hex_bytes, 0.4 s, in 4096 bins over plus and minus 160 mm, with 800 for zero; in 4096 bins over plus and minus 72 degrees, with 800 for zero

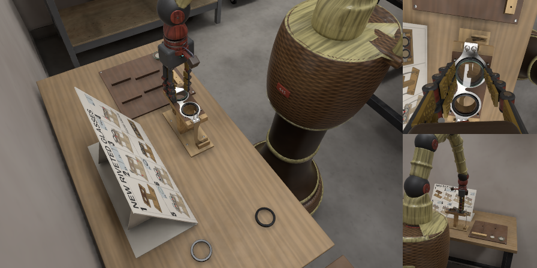R -65 693 689, 0 100 0, 76 0 64, 48. Base. Camera 858, 1 80 60, 100 -1 0

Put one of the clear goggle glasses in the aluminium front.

8057FF8028008008008EC800800800
